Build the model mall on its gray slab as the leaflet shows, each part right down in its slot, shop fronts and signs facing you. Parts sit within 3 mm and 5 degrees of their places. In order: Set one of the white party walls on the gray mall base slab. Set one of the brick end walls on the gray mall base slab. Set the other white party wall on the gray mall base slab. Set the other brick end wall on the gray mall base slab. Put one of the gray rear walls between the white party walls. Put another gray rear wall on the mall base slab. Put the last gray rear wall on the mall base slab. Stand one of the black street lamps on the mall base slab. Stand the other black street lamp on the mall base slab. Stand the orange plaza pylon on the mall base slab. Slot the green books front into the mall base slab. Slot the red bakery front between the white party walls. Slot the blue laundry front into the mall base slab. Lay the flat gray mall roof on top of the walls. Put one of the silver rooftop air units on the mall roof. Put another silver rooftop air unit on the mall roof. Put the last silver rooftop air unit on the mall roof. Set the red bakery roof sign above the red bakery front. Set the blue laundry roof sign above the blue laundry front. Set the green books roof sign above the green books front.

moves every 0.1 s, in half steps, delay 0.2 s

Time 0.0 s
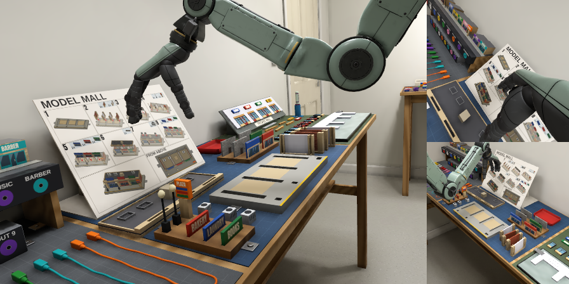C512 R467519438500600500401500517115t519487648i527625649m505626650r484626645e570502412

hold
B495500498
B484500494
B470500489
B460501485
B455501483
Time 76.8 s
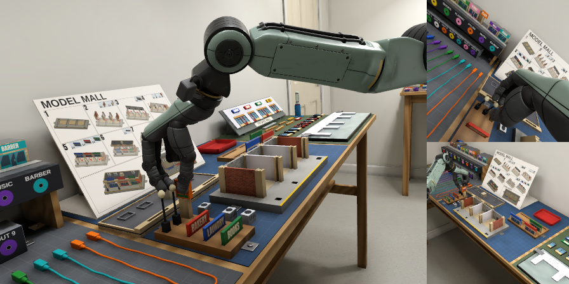C512 R477546390499600501416498554017t519539648i531575650m509574650r487548579e591500384

Rt500504500i500496500m500495500
Ri500496500m500495500
Rt500504500i500496500m500495500
Rt500499500i500496500m500494500
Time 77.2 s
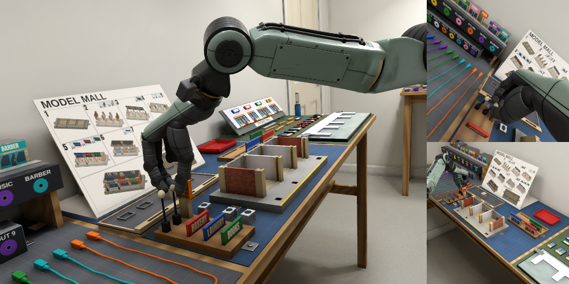C512 R477546390499600501416498554006t519544649i531570650m509567650r487548579e591500384

Rt500501500i500501500m499499500
Rt500505498i500499499m499499498
Rt501510497i499498499m499498498r500500497
Rt501510497i499496499m500496498r500500496
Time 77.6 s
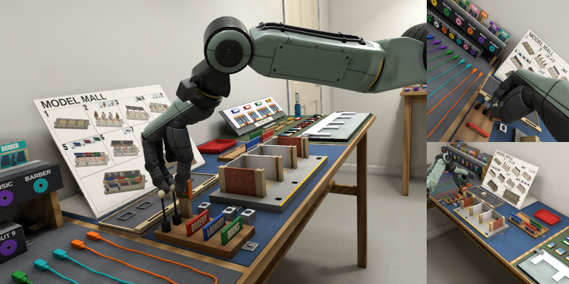C512 R477546390499600501416498554004t519544649i531569650m508565650r487548579e591500384

Rt501506498
Rt500504499m500498499r500500497
Rm500499500r500500497
Rr500500497
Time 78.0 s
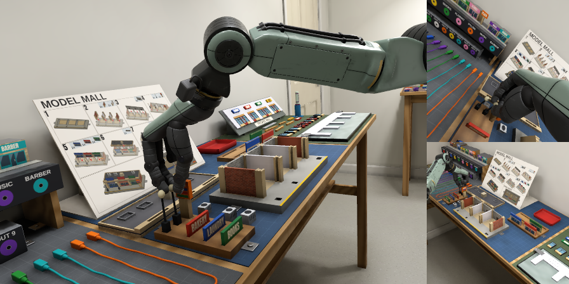C512 R477546390498600501416498554001t520546648i531569650m508563649r487548575e591500384

Rt501505499r500501497
R500496500r500501497
R500478500
R500456500t500506498i499495498r500501498
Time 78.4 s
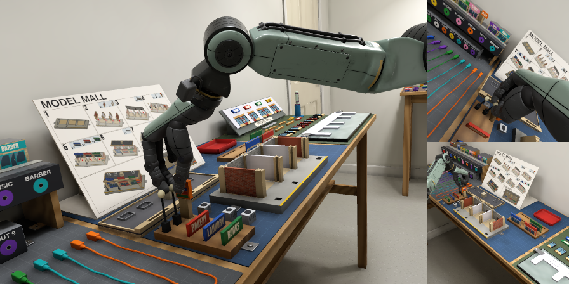C512 R477546390499600501416498555001t520546648i531569650m508563649r487549571e591500384

R500436500
R503422501
R508420502r500501499
R518428505t501507498i499494498m500498499
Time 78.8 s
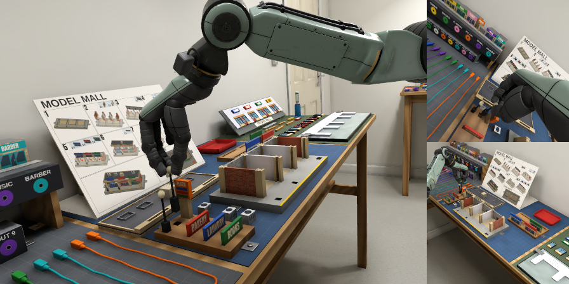C512 R477533390498600501416498555001t519546648i531569650m508563649r487550569e589499384

R541444512t501508498r500501499
R568464520500500500500m500497499
R588490526
R599510529t501508497r500500499
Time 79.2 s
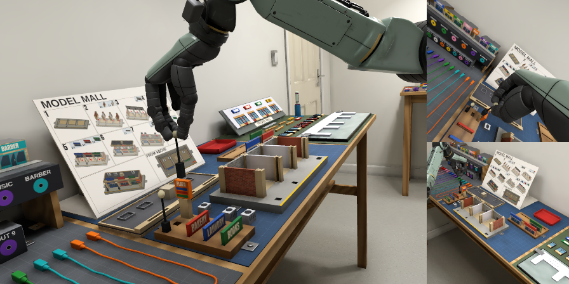C512 R486520392498600501416497554000t519546648i531569650m508563649r487551568e593501385

R602526529502500499500i499493498
R601536530
R599542529
R597544528500500500500
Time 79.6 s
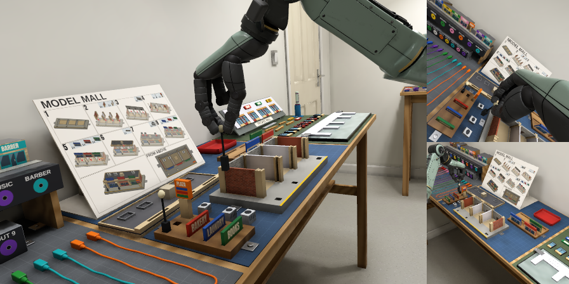C512 R508524399497600502416496554000t519546648i531568650m508562649r487551567e612511388

R583542525
R564536518t501507498i498495498m500499499
R537526509t501506499
R515518505t501505499m499500500
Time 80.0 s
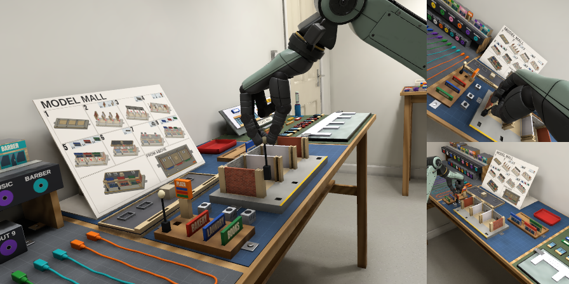C512 R526533404496600502416496554000t519546648i531568650m508562649r487551567e633516390

hold
Rr500500501
R500500500
hold
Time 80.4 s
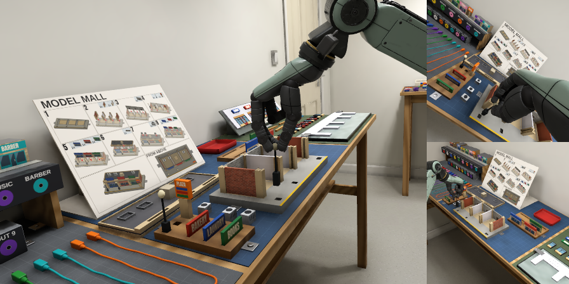C512 R528535404497600502416496554001t519546648i531569650m507562649r487551568e635516390

hold
R500512500501502497500
R500522500501504497500
R500522500499504498500
R500520500
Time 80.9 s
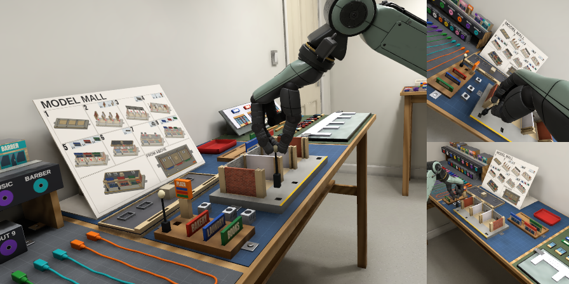C512 R528537404498600502417497555001t519546648i531569650m507562649r487551568e636516390

R500518500
R500516500
R500518500
R500516500
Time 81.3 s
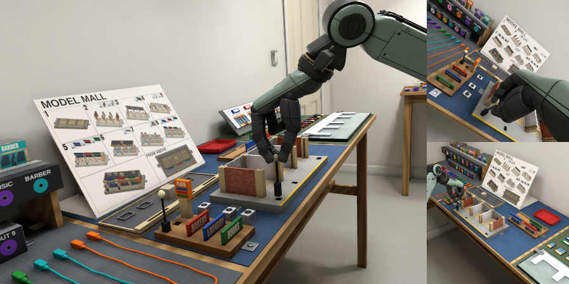C512 R528542404498600502417498556001t519546648i531569650m507562649r487551568e637516390

R501510502
hold
R500500500
hold
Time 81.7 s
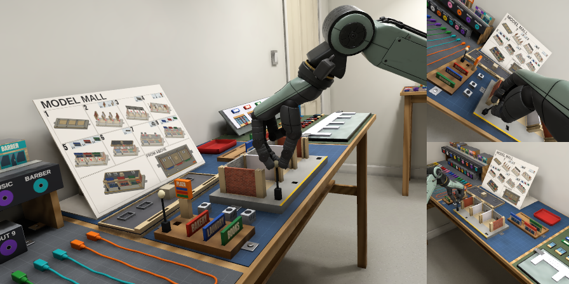C512 R528544404498600502417498556001t519546648i531569650m507562649r487551568e638516390

hold
hold
R500506500t501506498m501501500
R500512500t501504499i499496499
R500510500t500501500i500499500m500500501
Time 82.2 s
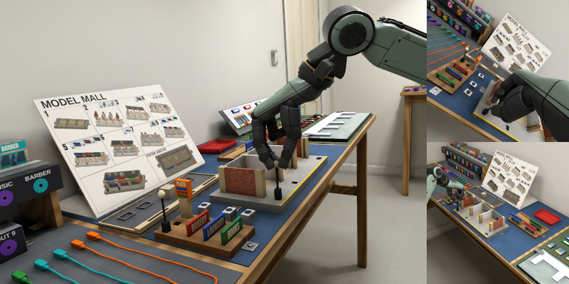C512 R528544404498600502417498556001t519546648i531569650m507563649r487551568e638516390

Rt500499500i500500499m499500500
Ri500501500
Rt500499500m500501500
Rt500499500i500501500m500502500
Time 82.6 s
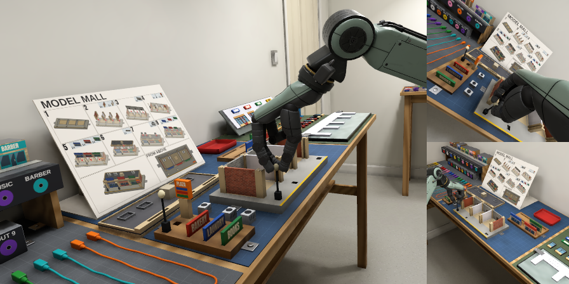C512 R528546404498600502417498556003t519545649i531570650m507563649r487551568e638516390

Rt500497500i500503500m500504500
Rt500493500i500507500m500512500r500499503
Rt501493500i499509500m501515500r500499506
Rm501513500r500499506
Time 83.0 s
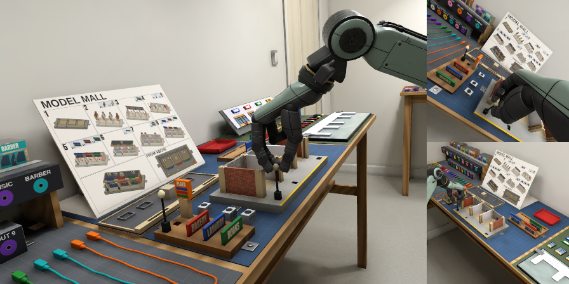C512 R528546404498600502417498556014t519540648i531575650m507571649r487551570e638516390

Ri500501500m501503501r500499506
Ri501497500m500498501r500498505
R500496500i501496500r500499504
R494482499r500499503
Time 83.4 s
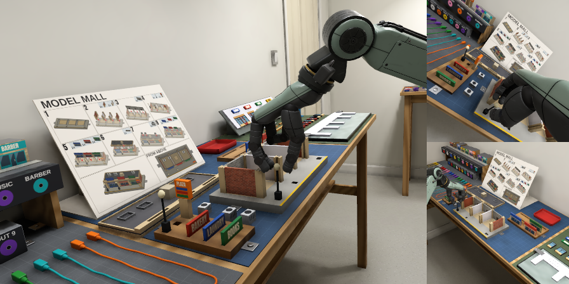C512 R528546404498600502417498556022t520537648i531578650m508577650r487549577e638516390

R484468494
R461462484
R437462476500498500500
R414470467
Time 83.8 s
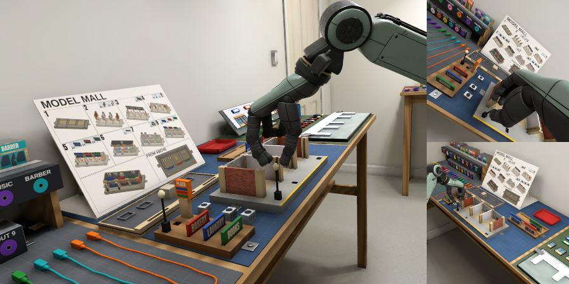C512 R524540403498600502417497556020t520537648i531576650m508576650r487548580e632516390

R402478463
R398486461
R398490461
R398494461498498501500
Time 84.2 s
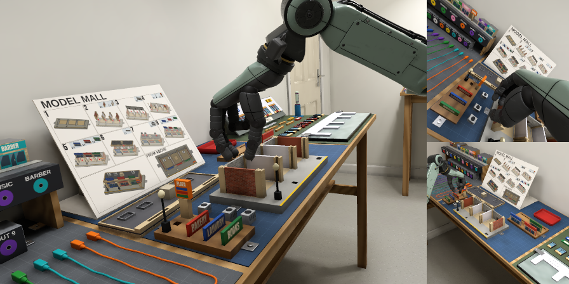C512 R503535395499600502417498556020t520537648i531576650m508576650r487548580e611510387

R400500463
R408508464
R419512467
R444516479
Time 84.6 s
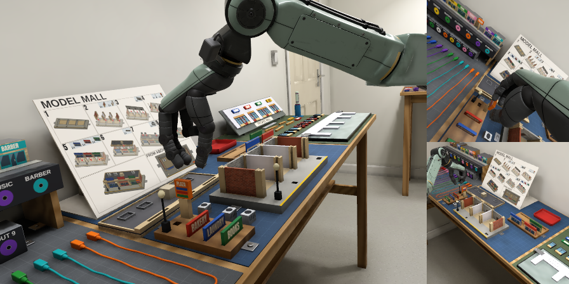C512 R482535387499600501416499555020t520537648i531576650m508576650r487548580e592501383

R469518489499498503500
R488512496
hold
hold
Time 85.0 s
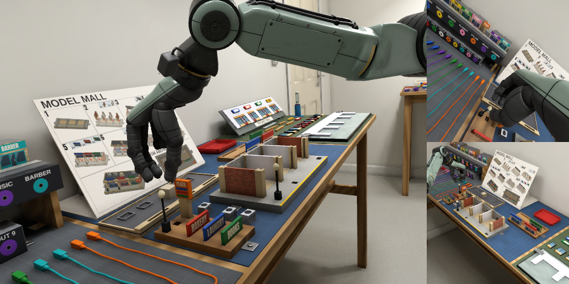C512 R473538383499600501416499554020t520537648i531576650m508576650r487548580e586496382

hold
R500516500
R500530500
R501536502
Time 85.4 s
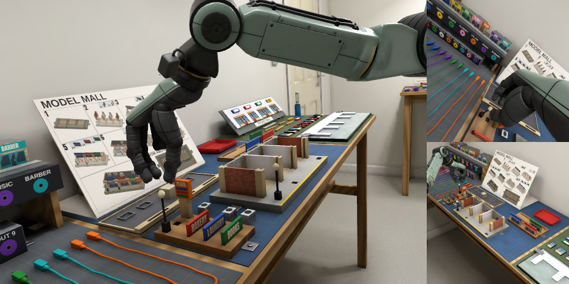C512 R473539383498600501416498554020t520537648i531576650m508576650r487548580e586496382

R500534500500502500500
R500524500
hold
hold
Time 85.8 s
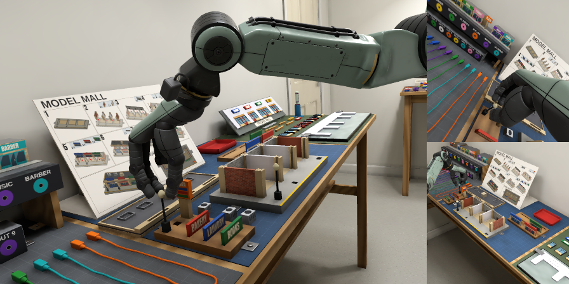C512 R473546383499600501416498555020t520537648i531576650m508576650r487548580e587497382

Rt500501500i500499500m500498500
Rt500504500i500495500m500495500
Rm500495500
Rt500504500i500495500m500495500
Rt500504500i500495500m500495500
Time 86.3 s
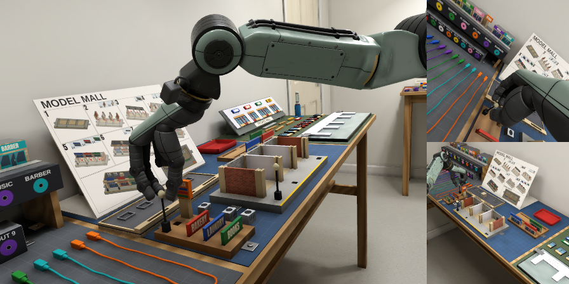C512 R473546383498600501417498555015t520539649i531573650m508573650r487548580e587497382

Rt500504500i500495500m500495500
Rt500504500i500495500m500495500
Rt500504500i499495500m500494500
Rt500501499i499499499m500499499
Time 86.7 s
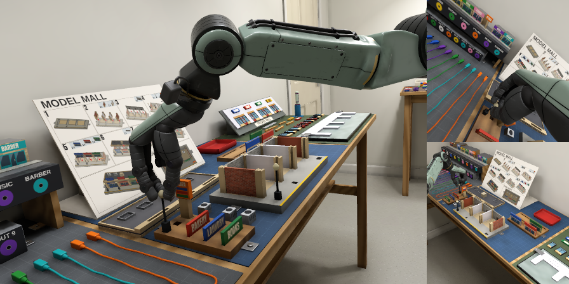C512 R473546383498600501417498555005t520543649i531567650m508567650r487548580e587497382

Rt500505498i499498499m500498498r500500498
Rt501510496i499497498m500497497r500500496
Rt501510497i499496498
Ri499495498m500496498r500500496
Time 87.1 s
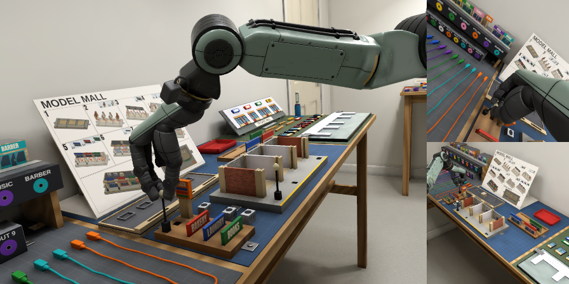C512 R473546383498600501417498555003t520544648i531566650m508565650r487548579e587497382

Rr500500497
Rr500500497
Rr500501497
hold
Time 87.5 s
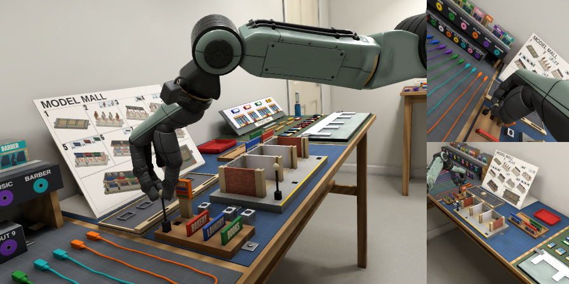C512 R473546383498600501417498555002t520545648i531566650m508565649r487548574e587497382

R500496500r500501497
R503480501
R504458502r500501497
R510436505
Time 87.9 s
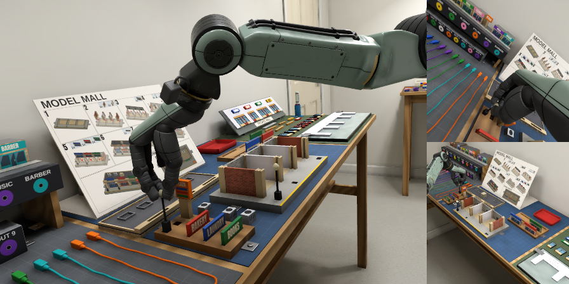C512 R473545383498600501417498555002t520545648i531566650m508565649r487549570e587497382

R519420511
R533416522r500502499
R546420530
R561438539502500499500
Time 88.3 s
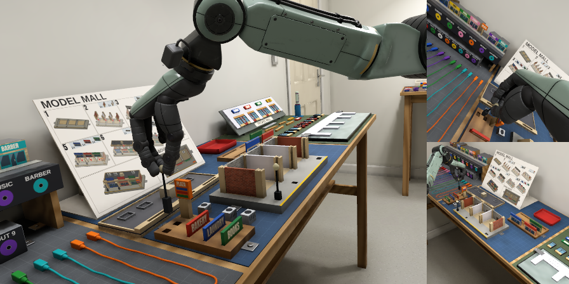C512 R476530385498600501417498555002t520545648i531566650m508565649r487550568e588498383

R573458546
R583478551
R590492554
R592502557500500500500
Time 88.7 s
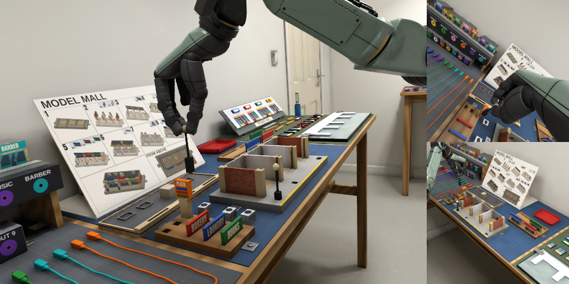C512 R490518394497600501416497555002t520545648i531566650m508565649r487552567e597504387

R592508557
R592512557
R591516556
R588524555502500499500
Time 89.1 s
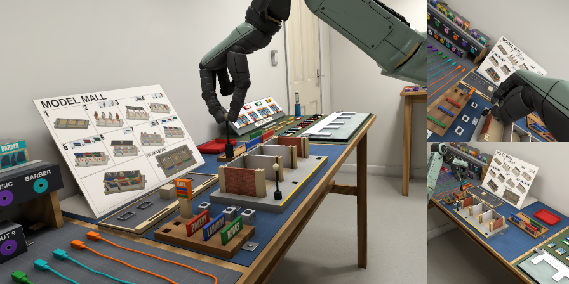C512 R510519406496600501416496555002t520545648i531566650m508565649r487552567e614511391

R586534552
R582544549
R574550545
R559548536
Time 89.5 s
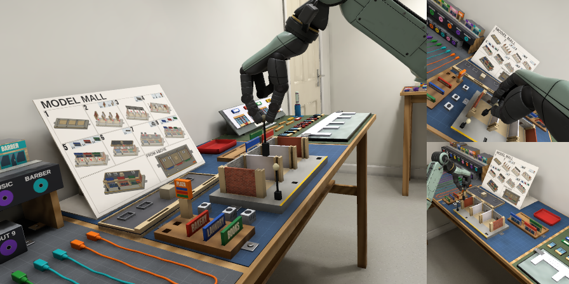C512 R529525418496600502416496555002t520545648i531566650m508565649r487552567e633516392

R543538527
R524524515
R508514505
R501506502
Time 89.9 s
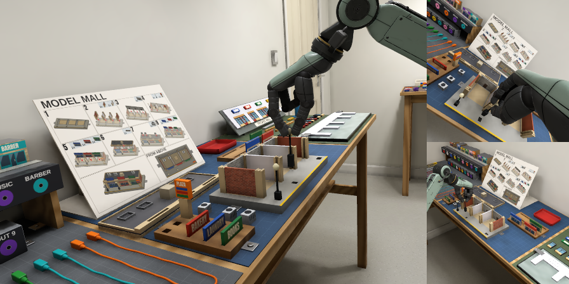C512 R541534425497600502416496555002t520545648i531566650m508565649r487552567e645517390

hold
hold
hold
R497512499502496499500
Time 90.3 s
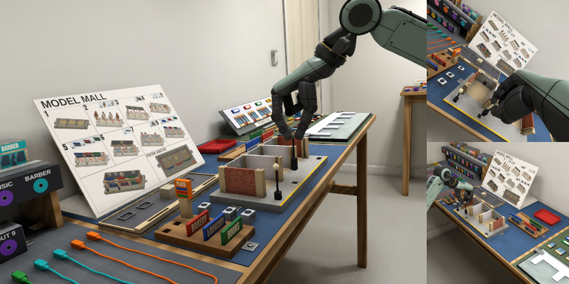C512 R542535425497600502416496555002t520545648i531566650m508565649r487552567e646517390

R496522498501492497500
R499524498499494498500
R500520500
R500518500
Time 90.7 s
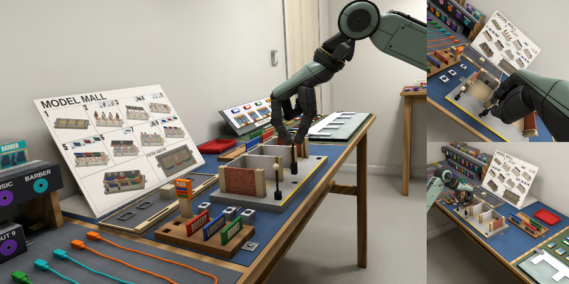C512 R541539425498600502414497551002t520545648i531566650m508565649r487552567e646517390

R500518500
R500516500
R500516500
R500510500
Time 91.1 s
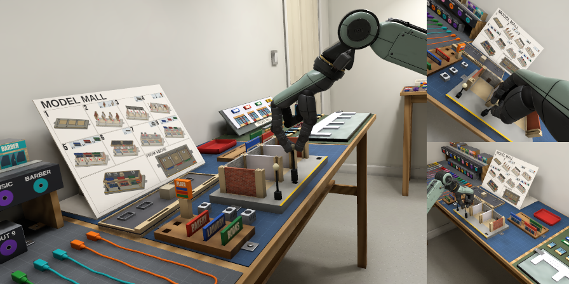C512 R541543425498600502414497551002t520545648i531566650m508565649r487552567e648517389

hold
hold
R500506500
R500512500
R500510500t500504499i499499499m500499499r500499503
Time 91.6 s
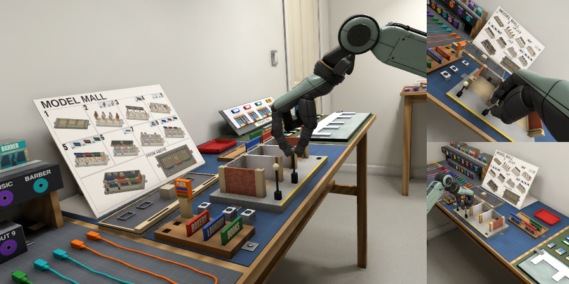C512 R541544425498600502414497551002t520545648i531566650m508565649r487552567e649517389

Rt500497500i500505500m500506500r500497508
Rt500492500i500509500m500510500r500498507
Rt500491501i500509501m500510501r500497508
Rt500494501r500499506
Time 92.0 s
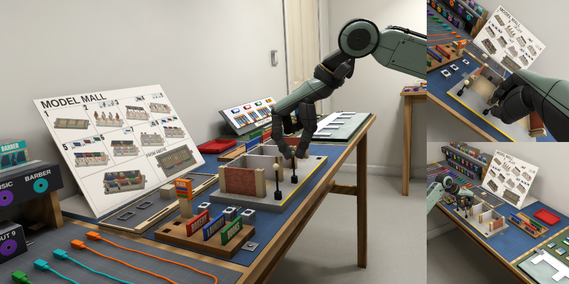C512 R541546425498600502414497551006t520544648i531569650m508568649r487550573e649517389

Ri500502500m500502500
hold
R500498500
R496484498500496500500
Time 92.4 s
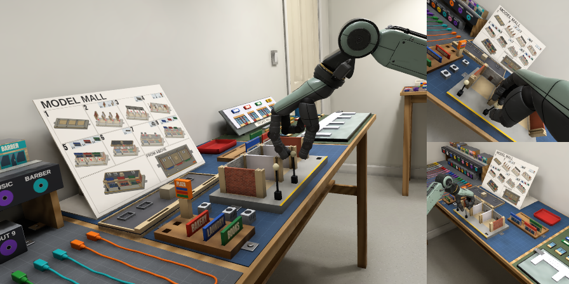C512 R541546425498600502414497551021t520536649i531576650m508576650r487548580e649517389

R487468494500490500500t500502500i500499500m500499500
R467462486500476500500
R449466476500464500500
R433474470499452498500
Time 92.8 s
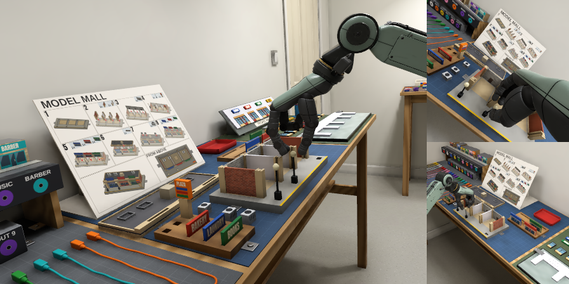C512 R539541424497600502411497546020t520537649i531576650m508576650r487548580e645517390

R422480465499444498500
R418484462499442498500
R420488461500442500500
R420490461498442501500
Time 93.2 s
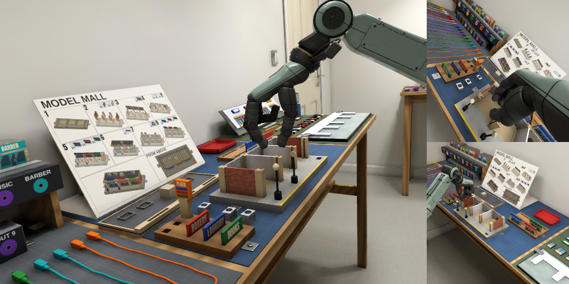C512 R524536417498600501401498510018t520538649i531575650m508575650r487548580e628515396

R418492462497442499500
R420496464499442498500
R419500464500442500500
R425502465498446501500
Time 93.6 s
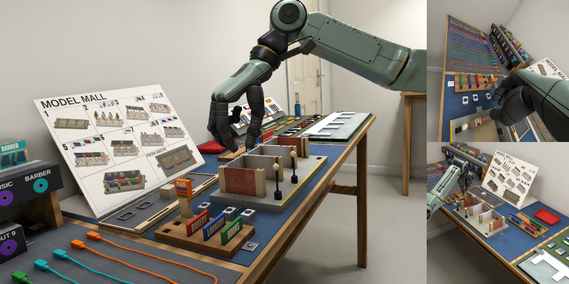C512 R506534409499600501406500466018t520538649i531575650m508575650r487548580e607508401

R431502466498450501500
R437506469500454500500
R444510472500460500500
R452512477498466501500
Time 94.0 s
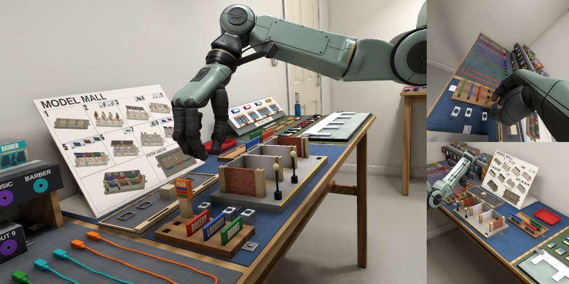C512 R490534401500600500427500432018t520538649i531575650m508575650r487548580e588497405

R466516484498476501500
R482516490500486500500
R495510496
hold
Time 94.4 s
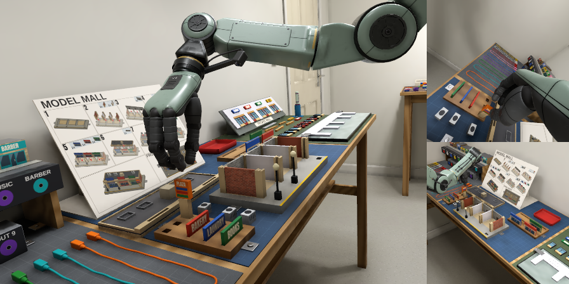C512 R481538397500600500444500417018t520538649i531575650m508575650r487548580e577487406

hold
hold
R498508501
R498518501500502500500
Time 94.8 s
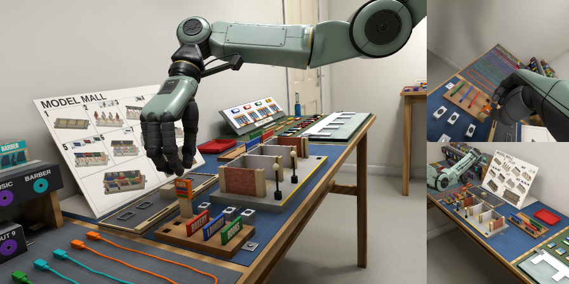C512 R481538396500600500445500416018t520538649i531575650m508575650r487548580e577487406

R498526501
R501530502
R500528500
R500522500
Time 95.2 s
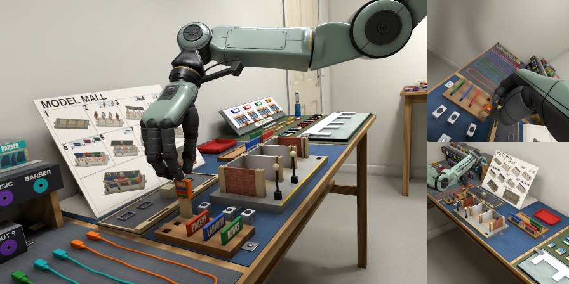C512 R481543396500600500444500417018t520538649i531575650m508575650r487548580e577487406

R500512500
hold
hold
Rt500502500i500499500m500499500
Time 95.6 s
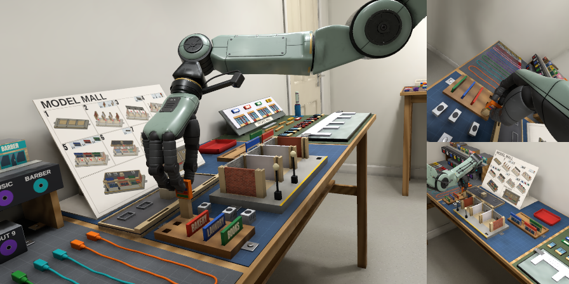C512 R481547397500600500444500417018t520538649i531575650m508575650r487548580e577487406

Rt500505500i500495500m500495500
Rt500505500
Rt499505500i500495500m500495500
Rt499505500i500495500m500495500
